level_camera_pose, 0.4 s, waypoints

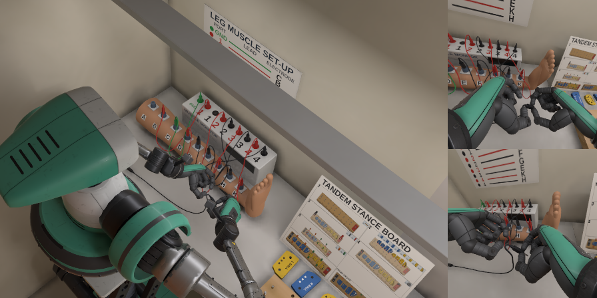R 49 1429 801, -50 71 50, 71 1 70, 1, tips 18 35 106, 18 56 108, 7 46 63, -10 43 56, -22 42 51. L 29 1394 821, 49 70 -52, -52 -25 -82, 11, tips 17 -28 106, 18 -66 108, 6 -44 74, -10 -40 66, -22 -39 60. Base. Camera 2420, 5 81 58, 100 -6 0
R512857450450571550571501570001t500500500i500500500m500500500r500500500l500500500 L507848455549570448448475418011t500500500i500500500m500500500r500500500l500500500 B500500500

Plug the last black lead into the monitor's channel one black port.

R512857450450571550571501570000t500506497i501493496m500499501 L507850455553564445462460417011t501500500
